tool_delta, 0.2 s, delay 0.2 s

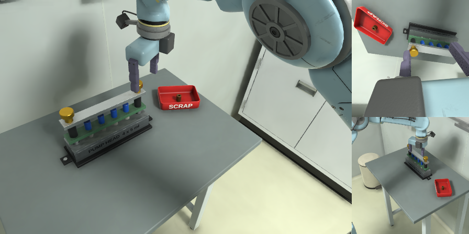R -27 321 491, 0 100 1, -43 0 -90, 72. Camera 527, 6 69 72, 100 -8 0

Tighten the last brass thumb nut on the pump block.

R559522472500500410500
